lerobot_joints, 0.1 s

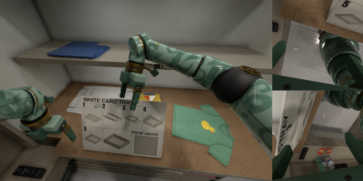R joints 96 0 -82 64 -107 119 -95, 434 74 315, -39 20 -90, -80 -55 23, 95. L joints 28 79 -28 138 118 -116 95, 306 337 207, 0 0 -100, 8 -100 0, 110. Torso joints 377. Base. Head 6 40. Camera 137 8 623, 76 7 -65, 10 -100 0
{"right_j1.pos": 96.0, "right_j2.pos": -0.1, "right_j3.pos": -82.0, "right_j4.pos": 64.2, "right_j5.pos": -106.5, "right_j6.pos": 118.6, "right_j7.pos": -94.8, "right_grip.pos": 86, "left_j1.pos": 27.9, "left_j2.pos": 78.9, "left_j3.pos": -27.9, "left_j4.pos": 137.6, "left_j5.pos": 117.8, "left_j6.pos": -115.9, "left_j7.pos": 95.0, "left_grip.pos": 100, "t1.pos": 377.2, "forward.pos": 0.0, "left.pos": 0.0, "turn_left.pos": 0.0, "pan.pos": 5.6, "tilt.pos": 40.2}

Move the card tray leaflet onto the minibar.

{"right_j1.pos": 95.0, "right_j2.pos": -0.9, "right_j3.pos": -80.7, "right_j4.pos": 60.8, "right_j5.pos": -105.6, "right_j6.pos": 118.4, "right_j7.pos": -90.7, "right_grip.pos": 86, "left_j1.pos": 27.9, "left_j2.pos": 78.8, "left_j3.pos": -27.9, "left_j4.pos": 137.6, "left_j5.pos": 117.8, "left_j6.pos": -115.9, "left_j7.pos": 95.1, "left_grip.pos": 100, "t1.pos": 377.3, "forward.pos": 0.0, "left.pos": 0.1, "turn_left.pos": 0.0, "pan.pos": 5.6, "tilt.pos": 40.2}
